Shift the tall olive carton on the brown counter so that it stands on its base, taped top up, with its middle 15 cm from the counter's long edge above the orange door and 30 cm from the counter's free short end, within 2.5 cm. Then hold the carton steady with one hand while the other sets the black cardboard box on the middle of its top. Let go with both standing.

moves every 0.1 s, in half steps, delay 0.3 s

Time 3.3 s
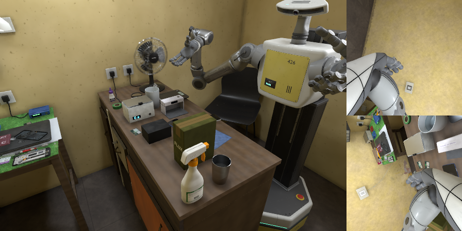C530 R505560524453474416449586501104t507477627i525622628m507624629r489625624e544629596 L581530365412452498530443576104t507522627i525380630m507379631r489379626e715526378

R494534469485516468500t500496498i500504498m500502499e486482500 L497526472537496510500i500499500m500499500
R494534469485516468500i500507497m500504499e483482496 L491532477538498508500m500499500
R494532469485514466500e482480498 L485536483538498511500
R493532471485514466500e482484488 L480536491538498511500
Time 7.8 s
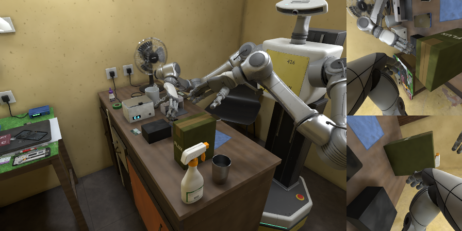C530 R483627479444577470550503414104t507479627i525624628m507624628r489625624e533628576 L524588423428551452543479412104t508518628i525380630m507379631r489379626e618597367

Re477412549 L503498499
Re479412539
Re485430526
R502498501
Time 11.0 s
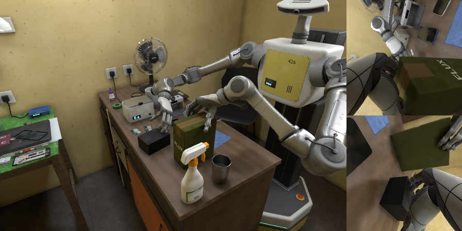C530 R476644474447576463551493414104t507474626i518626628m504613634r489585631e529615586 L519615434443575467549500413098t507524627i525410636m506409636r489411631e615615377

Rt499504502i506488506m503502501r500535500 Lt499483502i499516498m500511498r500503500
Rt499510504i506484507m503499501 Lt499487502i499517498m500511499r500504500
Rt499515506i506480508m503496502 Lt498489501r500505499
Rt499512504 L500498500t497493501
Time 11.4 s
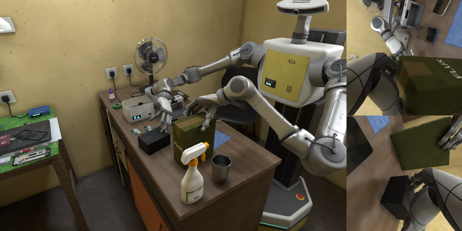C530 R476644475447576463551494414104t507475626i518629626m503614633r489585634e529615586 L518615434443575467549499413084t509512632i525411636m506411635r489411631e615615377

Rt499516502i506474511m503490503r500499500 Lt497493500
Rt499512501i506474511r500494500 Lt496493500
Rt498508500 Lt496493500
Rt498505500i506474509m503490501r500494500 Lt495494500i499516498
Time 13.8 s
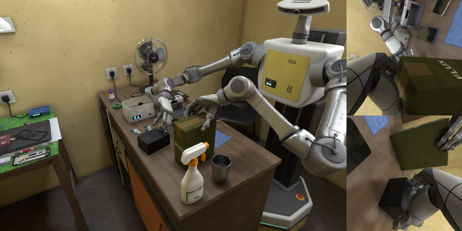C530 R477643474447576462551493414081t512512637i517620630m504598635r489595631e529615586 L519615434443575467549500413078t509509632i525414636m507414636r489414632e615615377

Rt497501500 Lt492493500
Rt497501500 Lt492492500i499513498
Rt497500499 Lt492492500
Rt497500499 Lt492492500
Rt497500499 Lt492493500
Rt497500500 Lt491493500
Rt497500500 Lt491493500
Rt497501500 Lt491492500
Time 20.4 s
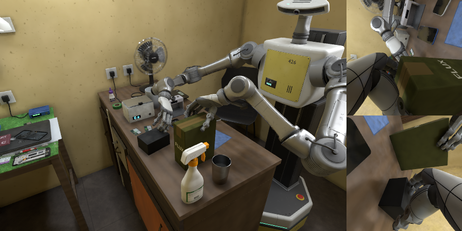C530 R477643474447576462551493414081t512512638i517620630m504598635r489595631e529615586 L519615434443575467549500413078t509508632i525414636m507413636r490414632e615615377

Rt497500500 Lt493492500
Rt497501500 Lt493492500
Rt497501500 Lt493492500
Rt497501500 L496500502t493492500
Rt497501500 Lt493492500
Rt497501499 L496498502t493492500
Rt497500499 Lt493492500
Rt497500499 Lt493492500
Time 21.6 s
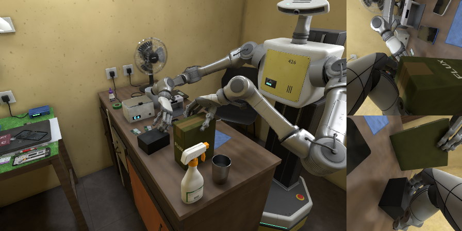C530 R477643474447576462551493414081t512512637i517620630m504598635r489595631e529615586 L518615434443575467549500413078t509508632i525414636m507413636r490414632e615615377

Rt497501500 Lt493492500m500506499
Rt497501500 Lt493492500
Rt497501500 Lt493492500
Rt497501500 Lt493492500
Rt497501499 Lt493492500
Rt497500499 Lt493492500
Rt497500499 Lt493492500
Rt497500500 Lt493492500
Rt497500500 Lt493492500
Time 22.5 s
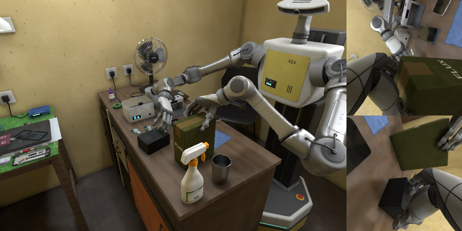C530 R477643474447576462551493414080t512513637i517620630m504598635r489595631e529615586 L518615434443575467549500413078t509508632i525414636m507413636r490414632e615615377

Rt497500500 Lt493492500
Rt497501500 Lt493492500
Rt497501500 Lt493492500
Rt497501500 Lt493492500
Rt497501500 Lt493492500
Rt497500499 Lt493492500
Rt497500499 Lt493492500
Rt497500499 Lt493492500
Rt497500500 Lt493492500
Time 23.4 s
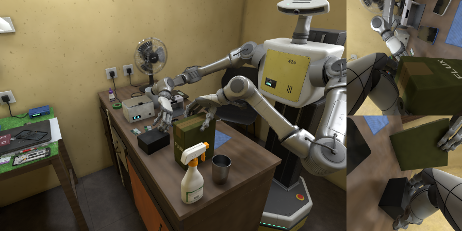C530 R477643474447576462551493414080t512512638i517620630m504598635r489595631e529615586 L518615434443575467549500413078t509508632i525413636m507413636r490414632e615615377

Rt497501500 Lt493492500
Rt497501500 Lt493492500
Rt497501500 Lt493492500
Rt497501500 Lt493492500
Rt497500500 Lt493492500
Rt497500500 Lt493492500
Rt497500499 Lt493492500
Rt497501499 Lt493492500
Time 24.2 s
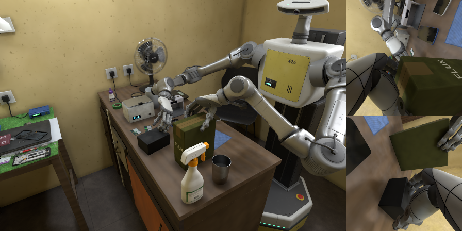C530 R477643474447576462551493414081t512511638i517620630m504598635r489595631e529615586 L518615434443575467549500413078t509508632i525413636m507413636r490414632e615615377

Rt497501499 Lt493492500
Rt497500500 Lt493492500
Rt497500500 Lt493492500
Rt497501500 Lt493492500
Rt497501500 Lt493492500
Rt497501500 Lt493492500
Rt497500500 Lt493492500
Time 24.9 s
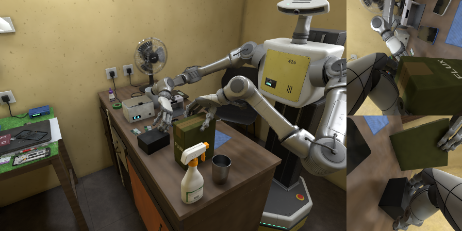C530 R477643474447576462551493414080t512512637i517620630m504598635r489595631e529615586 L518615434443575467549500413078t509508632i525413636m507413636r490414632e615615377

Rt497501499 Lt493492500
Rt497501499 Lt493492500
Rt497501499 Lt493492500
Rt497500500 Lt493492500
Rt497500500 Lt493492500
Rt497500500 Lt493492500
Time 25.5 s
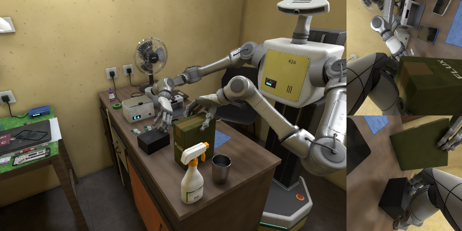C530 R477643474447576462551493414080t512512637i517620630m504598635r489595631e529615586 L518615434443575467549500413078t509508632i525413636m507413636r490414632e615615377

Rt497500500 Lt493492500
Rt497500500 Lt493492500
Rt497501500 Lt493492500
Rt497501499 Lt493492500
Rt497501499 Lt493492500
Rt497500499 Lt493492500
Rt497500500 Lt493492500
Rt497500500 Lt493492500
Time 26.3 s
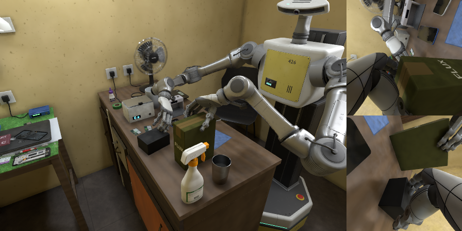C530 R477643474447576462551493414080t512512637i517620630m504598635r489595631e529615586 L518615434443575467549500413078t509508632i525413636m507413636r490414632e615615377

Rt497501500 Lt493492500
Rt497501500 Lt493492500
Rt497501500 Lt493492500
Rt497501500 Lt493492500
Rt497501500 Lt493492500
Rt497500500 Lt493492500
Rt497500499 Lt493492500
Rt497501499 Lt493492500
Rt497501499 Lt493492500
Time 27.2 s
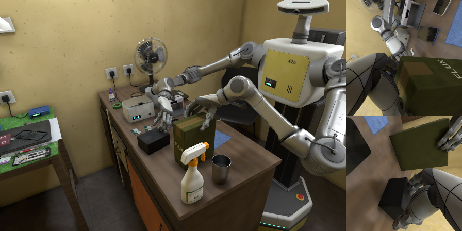C530 R477643474447576462551493414080t512512638i517620630m504598635r489595631e529615586 L518615434443575467549500413078t509508632i525413636m507413636r490414632e615615377

Rt497500500 Lt493492500
Rt497500500 Lt493492500
Rt497500500 Lt493492500
Rt497501500 Lt493492500
Rt497501500 Lt493492500
Rt497501500 Lt493492500
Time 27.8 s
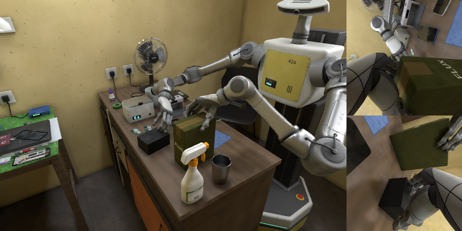C530 R477643474447576462551493414081t512512637i517620630m504598635r489595631e529615586 L518615434443575467549500413078t509508632i525413636m507413636r490414632e615615377

Rt497500499 Lt493492500
Rt497500499 Lt493492500
Rt497500499 Lt493492500
Rt497500500 Lt493492500
Rt497500500 Lt493492500
Rt497501500 Lt493492500
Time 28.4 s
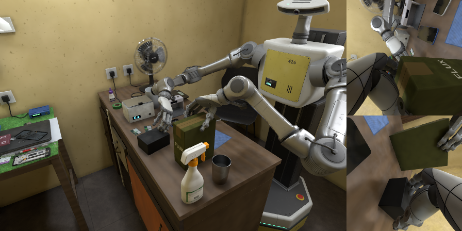C530 R477643474447576462551493414080t512512637i517620630m504598635r489595631e529615586 L518615434443575467549500413078t509508632i525413636m507413636r490414632e615615377

Rt497501500 Lt493492500
Rt497501500 Lt493492500
Rt497501500 Lt493492500
Rt497501500 Lt493492500
Rt497501499 Lt493492500
Rt497500499 Lt493492500
Rt497500499 Lt493492500
Rt497500500 Lt493492500
Rt497500500 Lt493492500
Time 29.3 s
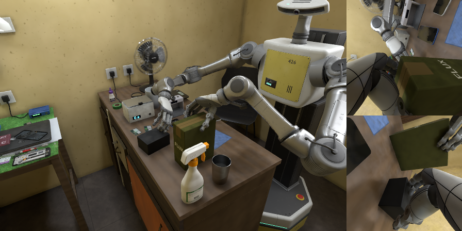C530 R477643474447576462551493414080t512513637i517620630m504598635r489595631e529615586 L518615434443575467549500413078t509508632i525413636m507413636r490414632e615615377

Rt497501500 Lt493492500
Rt497501500 Lt493492500
Rt497501500 Lt493492500
Rt497500500 Lt493492500
Rt497500499 Lt493492500
Rt497501499 Lt493492500
Rt497501499 Lt493492500
R493526507t497500500 Lt493492500
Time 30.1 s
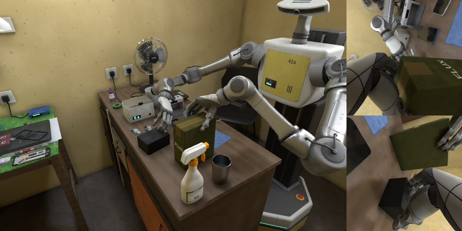C530 R477643474447576462551493414081t512512638i517620630m504598635r489595631e529615586 L518615434443575467549500413078t509508632i525413636m507413636r490414632e615615377

R493512507t497500500 Lt493492500
R492490504516502506500t497499500i506472506m502496500r500501500 Lt493492500
R494456498514498504500t496489498i506482504m502508499r500510499 Lt493492500
R502434482511490505500t496475493i505503498m501524496r500519497 Lt493492500
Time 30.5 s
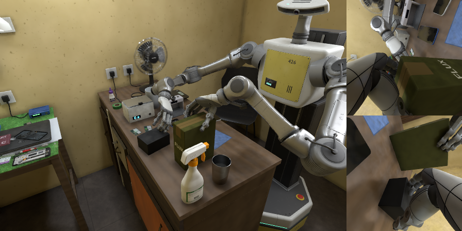C530 R477643474447577463551494414079t512512637i517618631m505595635r489595631e529614586 L518615434443575467549500413078t509508632i525413636m507413636r490414632e615615377

R513436451507482504500t496468490i503523493m501528494r500525494 Lt493492500
R520458434505478503500t497477492m500521495 Lt493492500
R517482439503482502500t499489495m500510497r500512496 Lt493492500
R512494457502490501500r500505498 Lt493492500
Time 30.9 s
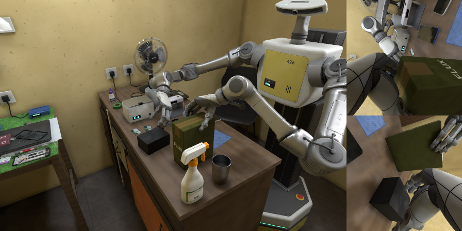C530 R476633470448578463556499417104t509490632i524613632m506614632r489613629e524607581 L518615434443575467549499413078t509508632i525413636m507413636r490414632e615615377

R508500481500496500500 Lt493492500
Lt493492500
Lt493492500
R503498499 Lt493492500
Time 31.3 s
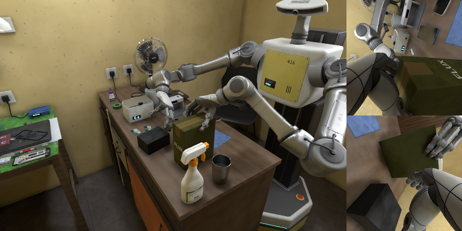C530 R479631460451578460564500423104t508479627i525623628m507624629r489624625e521606573 L518615434443575467549500413078t509508632i525413636m507413636r490414632e615615377

R503498499 Lt493492500
Lt493492500
R504498501 Lt493492500
Lt493492500
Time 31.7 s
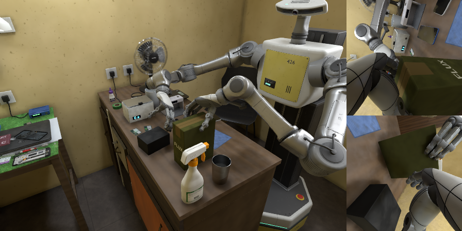C530 R479631460451578460564500423104t508479627i525623628m507624629r489625625e521607573 L518615434443575467549500413078t509508632i525413636m507413636r490414632e615615377

Lt493492500
R503498499 Lt493492500
Lt493492500
Lt493492500
R499506497 Lt493492500
R494516494 Lt493492500
R488536489 Lt493492500
R483552486 Lt493492500
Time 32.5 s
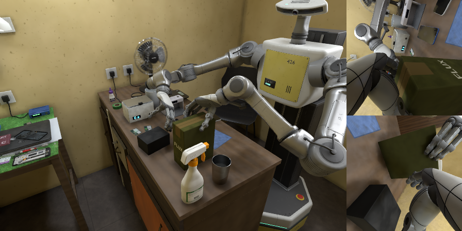C530 R479631460451578460564500423104t508479627i525623628m507624629r489625624e521607572 L518615434443575467549500413078t509508632i525413636m507413636r490414632e615615377

R484554484 Lt493492500
R487544487t500501500m500499500r500499500 Lt493492500
R492534490t500504502i500496503m500496503r500496503 Lt493492500
R494526494t501507504i500492505m500492505r500493505 Lt493492500
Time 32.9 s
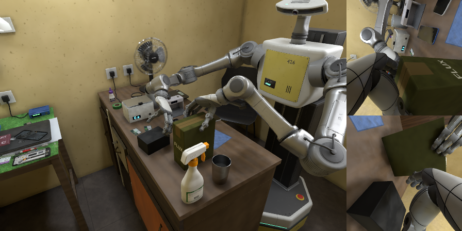C530 R476639458452578460564500423104t508479627i525623628m507624629r489625624e522611568 L518615434443575467549500413078t509508632i525413636m507413636r490414632e615615377

R498516496t501510506i500489506m500490506r500490506 Lt493492500
Rt501507504i500489505m500489504r500489504 Lt493492500
Rt500501500i500489503m500489502r500489502 Lt493492500
Ri500490501m500489501r500489501 Lt493492500
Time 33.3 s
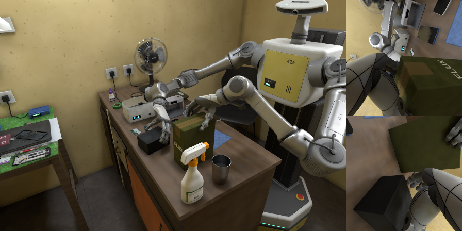C530 R473646456452578460564500423104t508483630i525618632m506619632r489619628e523614566 L518615434443575467549500413078t509508632i525413636m507413636r490414632e615615377

Ri500491500m500489500r500489500 Lt493492500
Ri500491500m500489500r500489500 Lt493492500
Ri500490500m500489500r500489500 Lt493492500
Ri500489500m500501500r500490500 Lt493492500
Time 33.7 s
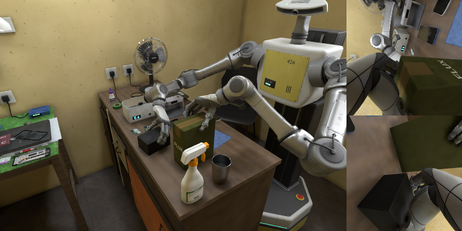C530 R473647456451578460564500423101t508487631i525604636m506604635r489605631e523614566 L518615434443575467549500413078t509508632i525413636m507413636r490414632e615615377

Ri500490500m500503500r500489500 Lt493492500
Rt500502501i500501500m500499500r499500500 Lt493492500
Rt500511503i500499500m500493500r500499500 Lt493492500
Rt500519504i500496500m500492499 Lt493492500
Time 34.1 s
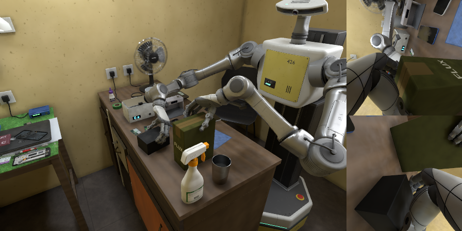C530 R474647456451578460564500423092t508486631i525594636m506595636r489593631e523614566 L518615434443575467549500413078t509508632i525413636m507413636r490414632e615615377

Rt500519503i499491499m500494499 Lt493492500
Rt499516502i499489499m500494499 Lt493492500
Rt499513502i499488500m500493499r500496500 Lt493492500
Rt498512502 Lt493492500
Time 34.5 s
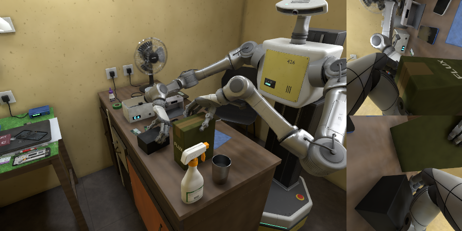C530 R473647456451578460564500423088t509489632i525594636m506594635r489593631e523614566 L518615434443575467549500413078t509508632i525413636m507413636r490414632e615615377

Rt498512502 Lt493492500
Rt498512502 Lt493492500
Rt498513502 Lt493492500
Rt498513502 Lt493492500
Rt498513502 Lt493492500
R499490504t497513502 Lt493492500
R497480512t497513502 Lt493492500
R492458523t497513502 Lt493492500
R490438532t497513502 Lt493492500
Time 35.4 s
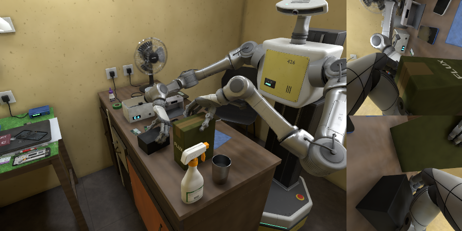C530 R473647456451578460564500423087t509491632i525594636m507594635r489594631e523614566 L518615434443575467549500413078t509508632i525413636m507413636r490414632e615615377

R491420535t497513502 Lt493492500
R491408535500504500500t497513502m500494500 Lt493492500
R490402532500506500500t496513502 L502492501t493492500
R491402528500506500500t496513502 L499484502t493492500
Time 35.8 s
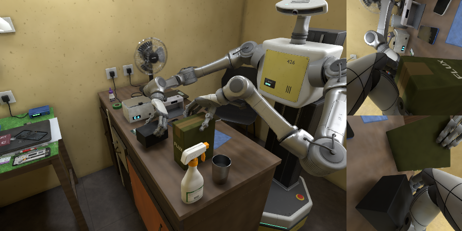C530 R471636462451578460564500423087t509491632i525594636m507594635r489594632e521608571 L518615434443575467549500413078t509508632i525413636m507413636r490414632e615615377

R494400523500504500500t496513501 L487474508t493492500
R498398521500506500500t496513501i500490499 L474468517t493492500
R499396516500506500500t496513501r501496500 L454470529t493492500
R500396514500506500500t496511501i499489499 L434480540t493492500e436484549
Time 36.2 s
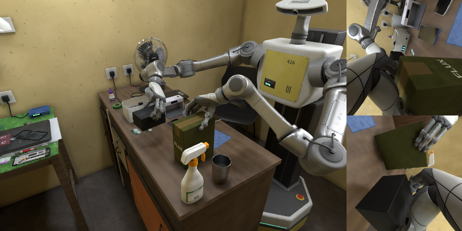C530 R469616468450578462561500420087t509491632i525594636m507594636r489593632e518597575 L516613435443576467549500413078t509508632i525413636m507413636r490413632e613613378

R499402512500504500500t495511501i499488500 L429494544t493492500e439492555
R501412510500504500500t495511501 L436506541t493492500e450496549
R504430505500504500500t495511501 L455512528t493492500
R505448503t495511501 L474514517t493492500
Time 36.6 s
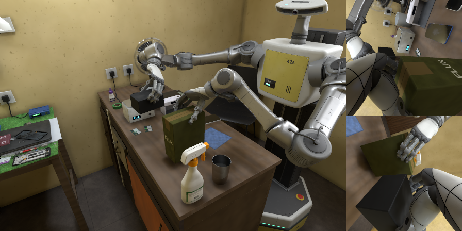C530 R468595472449578464557500418086t509492633i525594635m507594636r489594632e516586576 L504610442444576467549499413078t509507632i525413636m507413636r490413632e601609386

R504468501t495511501 L490516508t493493500
Rt495510501 L498518503t493493500i499512499r500503499
Rt495510501 L502512501t497497500i500505500m500503500r500501500
Rt495510501 L503502499t500500499i500499500m500499500r500500501
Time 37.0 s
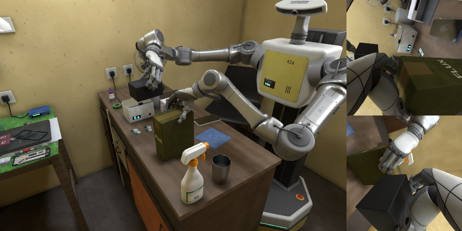C530 R468584473448578465556500417086t509492633i525594636m507594636r489594632e515580575 L496613446444576467550499413078t509507632i525413636m507413636r490413632e597610391

Rt495511501 Lt500501500r500499500
Rt495511501 Lt500501500m500499500
Rt494511501 Lt500500499i500499500m500499500r500499500
Rt494510501 Lt500501499i500499500m500498500r500498500
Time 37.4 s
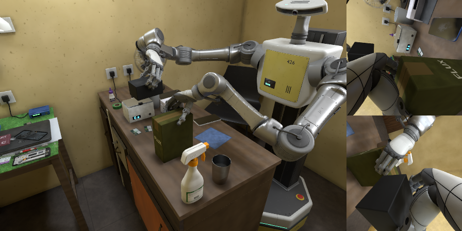C530 R468584473448578465556500417086t509492632i525594636m507594636r489594632e515580575 L496615446443575467549500413082t509510631i525411636m507412636r490412632e597611391

Rt494510501 Lt499506497i500494500m500494500r500494500
Rt494510501 Lt498513495i500487499m500488499r500487499
Rt494511501i499489500 Lt498520492i499483499m500483499r499483499
Rt494511501 Lt498512496i499485500m499484499r499485499
Rt494511501 L504496501t500503499i500487498m499486499r499487499
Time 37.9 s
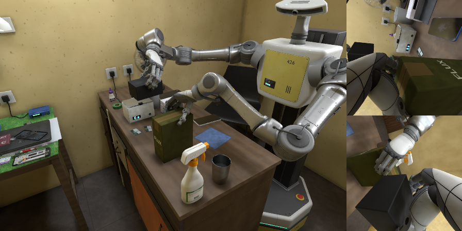C530 R468584473448578465556500417086t509491632i525594636m507594636r489593632e515580575 L496615446443576467549499413091t508515629i526407636m507407636r490408632e597611392

Rt494511501 L512490503t500496502i500493498m499491499r500491499
Rt494511501 L526482508r500494499
R512496493t494511501 L550480522498498503500t500497501
R521496483t494511501 L575488536494498508500t500499500
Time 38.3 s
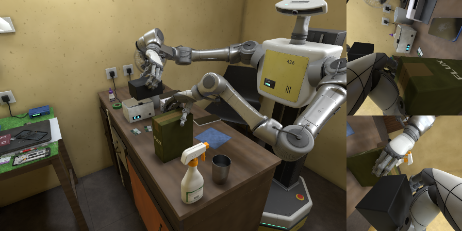C530 R468584473448578465556500417086t509491632i525594636m507594636r489593632e515580575 L496615446443576467549499413104t507529624i525388635m506387635r489388631e597611391

R538496465t494511501 L570524535492496516500t500497500
R551498450t494511501 L552564523488494521500t500499500i500499500m500503501r500502501
R561502438t494511501e491504463 L523580508488494518500t501496501i500502500m500506501r500505501
R567504432500502500500t494511501e490504457 L501574498490496515500t501494503i500506500m500509501r500508501
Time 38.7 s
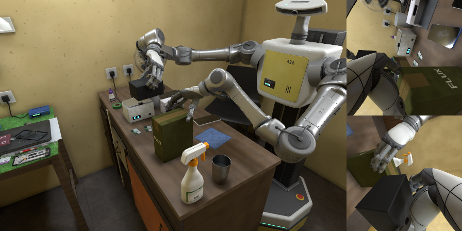C530 R470584470448578465556500417086t509491632i525594636m507594636r489593632e515579574 L507612452440572465550500414104t507525626i525390635m506384635r489384630e601616391

R572504428t494511501e491502453 L488554492493498510500t501491505i500509500m500510500r500510500
R574506429t494511501 L489536491t501490506i500510500m500511500r500511500
R570508436t494511501 L494516494t501489505i500510500m500511500r500511500
R563516441t494511501 Lt502489503i500510500m500511500r500511500
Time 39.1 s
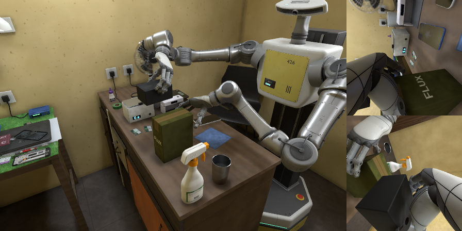C530 R482585457447578466555500416086t509491632i525594636m507594636r489593632e513579566 L510627453434562458554500416104t508519628i524395636m506392636r489391631e609629394

R547514455t494511501 Lt500498501i500510500m500511500r500510500
R532512471t494511501 Lt500497501i501500500m501500500r500501500
R517506485t494511501 Lt500490502i500502500m500500499r500501500
Rt494511501 L503498499t500478505i500504500m500500499r500501500
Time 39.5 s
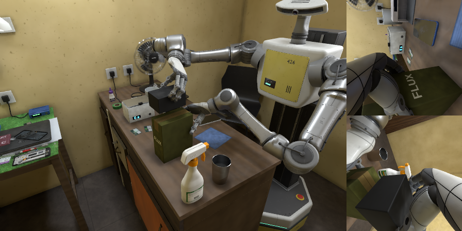C530 R495588444447578466555500416086t509491632i525594636m507594636r489593632e512579558 L508631452433561457554500416089t509509633i524404636m506404636r489404631e610630394

Rt494511501 Lt500478504i499509500m500504499
Rt494511501 Lt499481503i499513500m500508500r500503500
Rt494511501 Lt499483503r500504500
R504498501t494511501 Lt498486502i500514500m500509500
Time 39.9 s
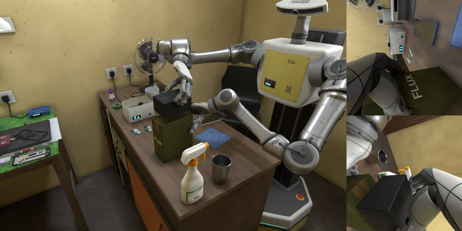C530 R498590441448578465555500416086t509491632i525594636m507594636r489593632e512580556 L508630452433561457554500416086t509506634i525404636m506403635r489404631e610629394

Rt494511501 Lt498486502r500505500
Rt494511501 Lt498484502m500508499r500504500
Rt494511501 Lt498485502
Rt495511501 Lt497485502r500504500
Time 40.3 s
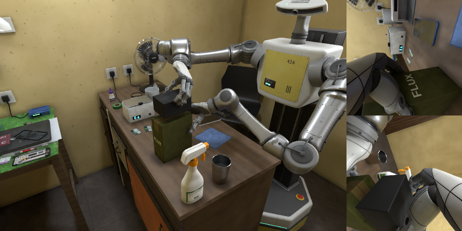C530 R498590441448578465555500416086t509491632i525594636m507594636r489593632e512580556 L508630452433561457554500416084t509505635i525404636m506404636r489404631e610629394

Rt495511501 Lt497486502
R500506500501498503500t495511501 Lt497485502
R497518501501496503500t495510501 Lt497485502r501504500
R497522501500496500500t495510501 Lt497485502
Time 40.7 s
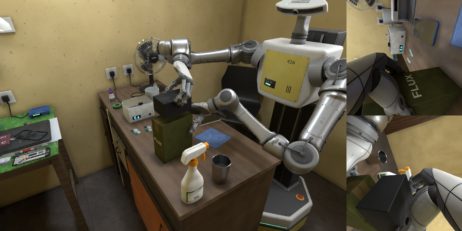C530 R498590441448578465555500416086t509491632i525594636m507594636r489593632e512580556 L508630452433561457554500416083t510504635i525405636m506405636r488406631e610630394

R497520501500496500500t495510501 Lt496485502
R500516500t495511501 Lt496485502
R503514499t495511501 Lt496485502
R504508501t495510501 Lt496485501
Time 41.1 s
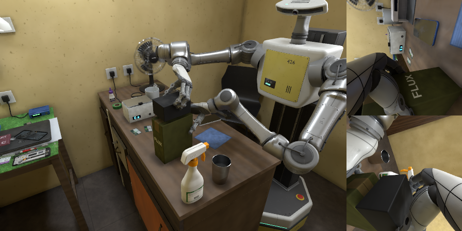C530 R497594441448577464557500418086t509491632i525594636m507594636r489593632e512583557 L508630452433561457554500416083t510505634i525406636m506406636r489406631e610630394

Rt495510501 Lt496485501
Rt495511501 Lt495485501
Rt495511501 Lt495487502
Rt495509501i499490500m500495500r500497500 Lt495487502r500504500
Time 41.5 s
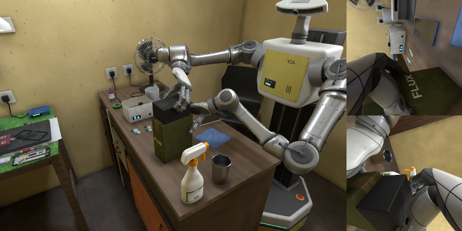C530 R497597441448577464558500418086t509491632i525594636m507594636r489593632e512584557 L508631452433561457554500416080t510503634i525406636m506406635r489407631e610630394

Rt498504501i500496500m500498500r500499500 Lt495486502r500503500
R503500499t500499500i500501500m500501500r500501500 Lt495484502i500510500m500504500
Lt495484502
R502498501500500500500i500501500m500501500r500501500 Lt494484502
Rt500500501m500501500r500501500 Lt494485502i500510499
